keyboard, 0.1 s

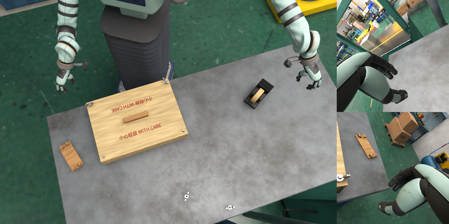R -437 1058 466, -1 100 0, -58 0 -81, 35, tips 13 16 104, 18 63 105, 3 63 105. L 560 938 430, 4 100 -3, -74 5 67, 35, tips 13 -15 104, 17 -63 105, 3 -63 105. Base. Camera 2091, 1 95 31, 100 -1 0

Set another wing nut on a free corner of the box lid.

B 0 19 -3.6
